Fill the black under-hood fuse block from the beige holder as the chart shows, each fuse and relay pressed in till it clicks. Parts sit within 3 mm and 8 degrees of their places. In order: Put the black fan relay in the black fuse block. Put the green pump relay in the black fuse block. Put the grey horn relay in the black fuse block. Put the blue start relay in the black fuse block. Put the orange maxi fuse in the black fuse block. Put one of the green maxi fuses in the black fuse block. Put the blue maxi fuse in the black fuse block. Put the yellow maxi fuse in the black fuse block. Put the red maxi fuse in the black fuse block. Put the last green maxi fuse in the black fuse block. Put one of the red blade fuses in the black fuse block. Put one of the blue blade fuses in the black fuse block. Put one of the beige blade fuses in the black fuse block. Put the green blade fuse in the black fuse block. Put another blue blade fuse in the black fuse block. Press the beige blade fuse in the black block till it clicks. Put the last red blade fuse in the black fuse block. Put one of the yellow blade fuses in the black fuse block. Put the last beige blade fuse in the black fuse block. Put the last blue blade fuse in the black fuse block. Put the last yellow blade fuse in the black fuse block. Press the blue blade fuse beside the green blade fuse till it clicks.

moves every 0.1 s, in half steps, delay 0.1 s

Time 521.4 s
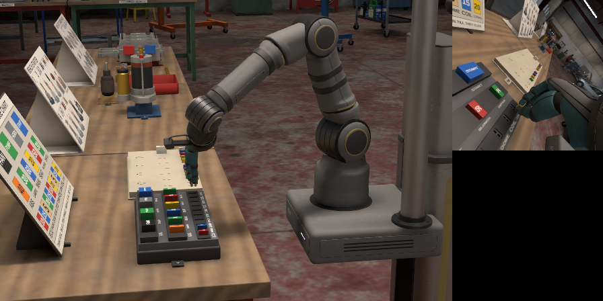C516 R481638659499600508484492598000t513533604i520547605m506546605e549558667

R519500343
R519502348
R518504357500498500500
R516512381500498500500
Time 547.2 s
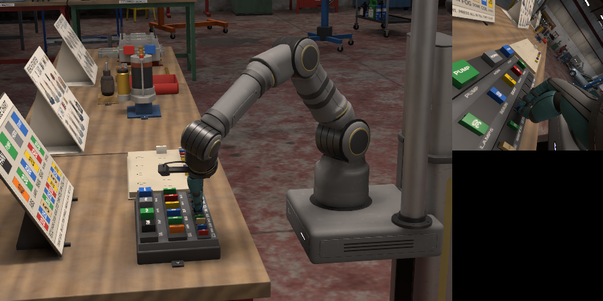C516 R484644631501600507496493600000t512533604i519545606m506546605e538567653

hold
hold
R498504501
hold
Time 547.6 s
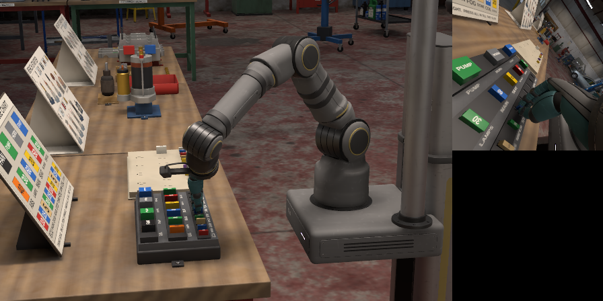C516 R485644631501600507494493600000t512533604i519545606m506546605e538567654

hold
R498504501
R498508501
R498512501
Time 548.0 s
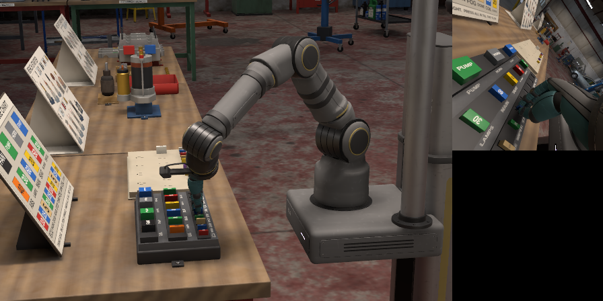C516 R484644631501600507494493600000t512533604i519545606m506546604e538567653

R498514501
R498516501
R498518501
hold
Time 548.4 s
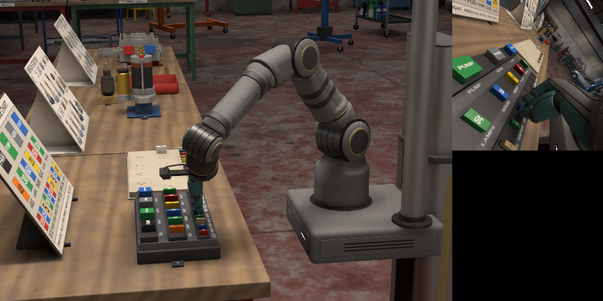C516 R484645631501600507494493600000t512533604i519545606m506546604e537567653

hold
R501504502
R501496502
R501494502
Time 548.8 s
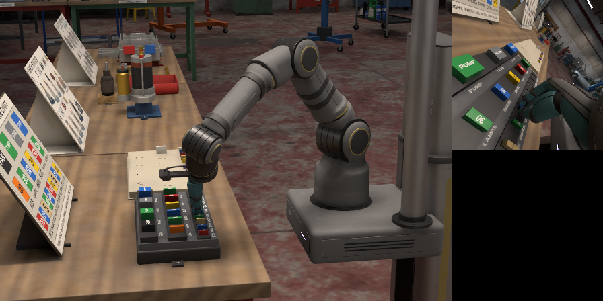C516 R484646631501600507494493600000t512533604i519545606m506546604e537568653

hold
hold
hold
R499498503t501507497i500495498m499496498
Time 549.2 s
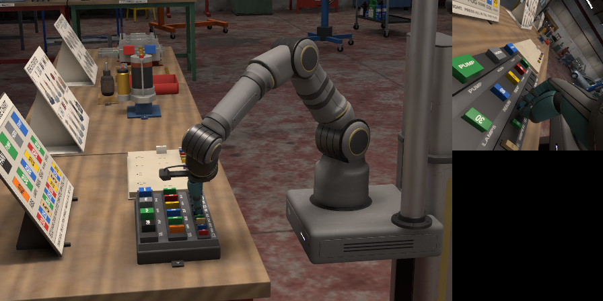C516 R484646631501600507494493600000t512533604i519545606m506546605e537567653

Rt500501500i500499500m500499500
Rt500499500i500501500m500501500
R498496501t500499500i500502500m500502500
R498492501t500499500i500502500m500503500
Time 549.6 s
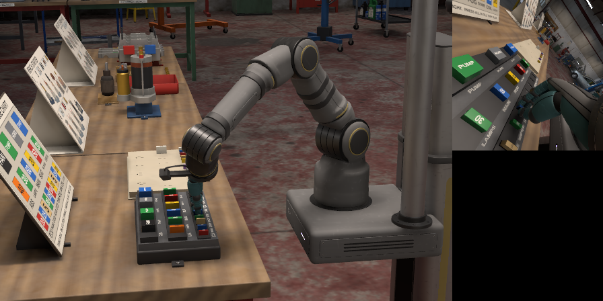C516 R484645631501600507494493600003t512531604i520546606m506547605e537567653

R500486500t500498500i499503500m500503500
R502476495498498501500t500496500i499506500m500504500
R502468487498496501500t501496500i500505499
R504470473499494503500
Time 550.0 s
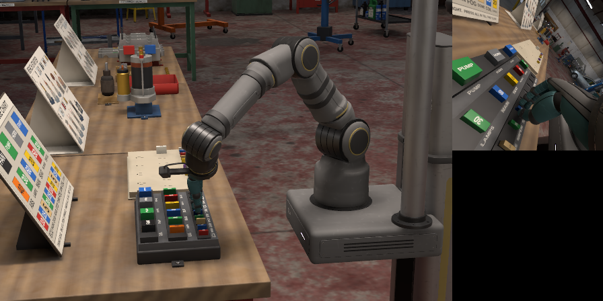C516 R484644631501600507493493600008t512529604i519549606m506551605e538567653

R506476461501494502500
R507486449501494502500
R509494443501494502500m499500500
R508506446501494502500
